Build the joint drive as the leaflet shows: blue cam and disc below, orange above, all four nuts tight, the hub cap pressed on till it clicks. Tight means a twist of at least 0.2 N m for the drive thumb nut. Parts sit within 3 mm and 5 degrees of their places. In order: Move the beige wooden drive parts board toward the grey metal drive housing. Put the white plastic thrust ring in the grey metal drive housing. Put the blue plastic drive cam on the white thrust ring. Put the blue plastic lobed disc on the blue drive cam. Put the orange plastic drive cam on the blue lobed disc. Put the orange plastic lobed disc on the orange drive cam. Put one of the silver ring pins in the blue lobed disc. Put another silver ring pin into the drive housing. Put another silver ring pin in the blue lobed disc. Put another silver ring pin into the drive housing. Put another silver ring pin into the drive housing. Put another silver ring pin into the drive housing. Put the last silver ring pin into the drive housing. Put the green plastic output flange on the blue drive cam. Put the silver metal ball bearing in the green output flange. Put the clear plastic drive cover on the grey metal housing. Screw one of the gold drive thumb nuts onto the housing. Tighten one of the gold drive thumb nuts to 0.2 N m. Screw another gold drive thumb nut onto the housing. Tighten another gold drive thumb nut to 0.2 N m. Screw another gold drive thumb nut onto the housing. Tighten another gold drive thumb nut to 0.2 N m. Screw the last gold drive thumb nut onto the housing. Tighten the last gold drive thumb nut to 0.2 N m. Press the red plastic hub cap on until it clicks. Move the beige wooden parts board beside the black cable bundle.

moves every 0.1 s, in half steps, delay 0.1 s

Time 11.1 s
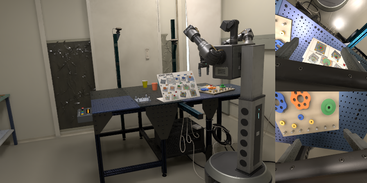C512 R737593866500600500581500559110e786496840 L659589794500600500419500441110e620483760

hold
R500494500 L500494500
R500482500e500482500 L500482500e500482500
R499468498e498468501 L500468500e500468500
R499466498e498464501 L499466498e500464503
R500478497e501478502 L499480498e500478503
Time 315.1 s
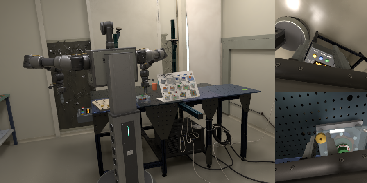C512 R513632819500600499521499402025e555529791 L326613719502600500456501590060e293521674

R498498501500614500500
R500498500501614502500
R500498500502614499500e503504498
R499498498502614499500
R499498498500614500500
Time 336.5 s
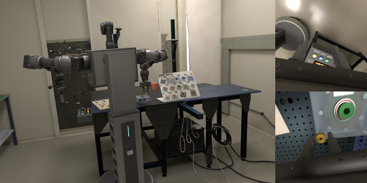C512 R513632819500600500410500457033e557532790 L326613719502600500456501590060e293521674

Re497490502
hold
hold
hold
hold
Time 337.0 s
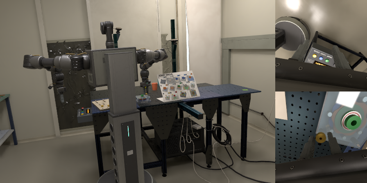C512 R513632819500600500425500434033e556531790 L326614719502600500456501590060e293521674

R500500500500500500480
hold
hold
hold
R499500498500510500500
R499500498500552500500
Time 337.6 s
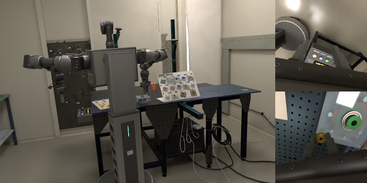C512 R513632819500600500425500434025e556531790 L326613719502600500456501590060e293521674

R499500498500594500500
R499500498500616500500
R499500498500618500500
R499500498500620500500
R499500498500620500500e502504499
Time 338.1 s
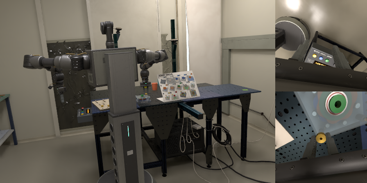C512 R513632819500600500400500505024e557533789 L326613719502600500456501590060e293521674

R499500498500620500500
R497500500500618500500
R497500500500618500500
R497500500500620500500
R497500500500618500500e498502501
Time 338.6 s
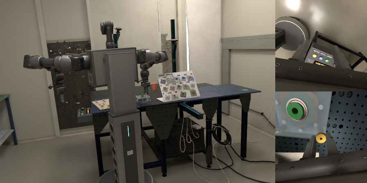C512 R514632819500600500457500590024e558535789 L326613719502600500456501590060e293521674

R497500500500618500500
R497500500500618500500
R497500500500620500500
R497500500500618500500
R500500500500612500500
